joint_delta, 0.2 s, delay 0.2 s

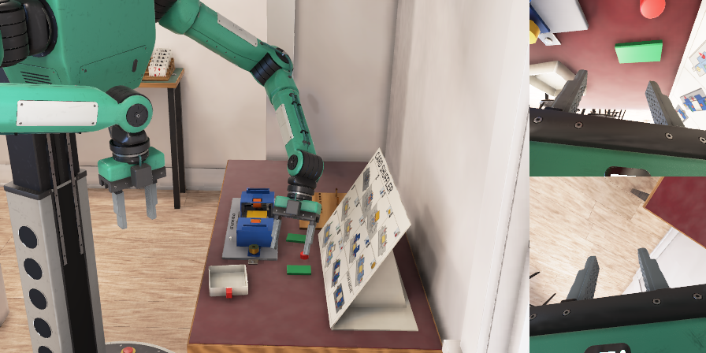R joints 89 68 -105 131 -102 78 -91, 416 -294 331, 0 1 -100, 41 91 1, 50. L joints 43 43 -83 88 82 -39 -51, 521 155 63, 7 -54 -84, 99 11 2, 74. Torso joints 870. Base. Camera 1129 -1153 902, -42 81 -41, 89 46 0

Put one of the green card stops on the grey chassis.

R501499500499501501500500 L433527544496527668572500 B500500500
